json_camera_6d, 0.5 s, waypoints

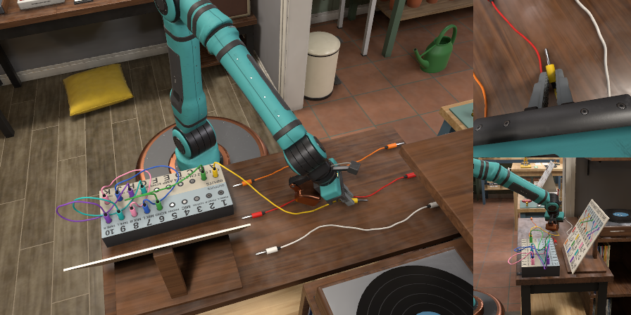R 309 113 1100, 63 54 55, -6 75 -66, 13. Camera 1726, -6 -67 -74
{"arm": {"position": [0.309, 0.113, 1.100], "rotation": [0.771, -0.388, -0.506, -0.058, 0.748, -0.661], "gripper": 0.013}}

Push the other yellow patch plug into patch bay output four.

{"arm": {"position": [0.303, 0.088, 1.070], "rotation": [0.798, -0.416, -0.435, 0.022, 0.742, -0.670], "gripper": 0.000}}
